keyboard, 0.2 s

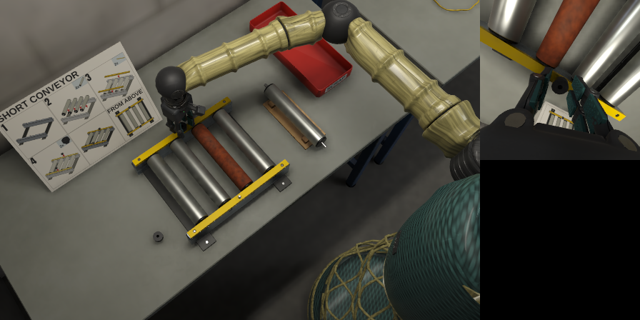R -188 1263 688, -1 100 0, -58 0 -82, 39. Base. Camera 1371, -1 91 41, 100 1 0

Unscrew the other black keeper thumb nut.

> e22
